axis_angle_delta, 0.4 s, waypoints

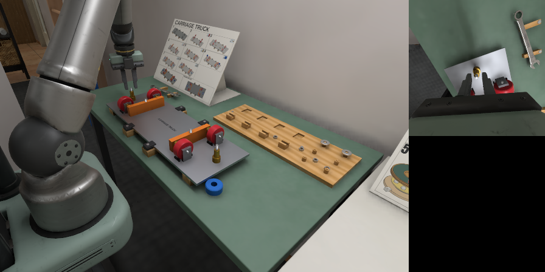R 373 413 60, 0 0 -100, 97 -23 0, 24. Base. Camera 27 -465 423, 53 65 -55, 78 -62 1

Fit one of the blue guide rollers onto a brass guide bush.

position: 3.9 3.3 1.0; rotation: 0.01 -0.01 1.00 7.0
base: 0.0 -0.1 0.0
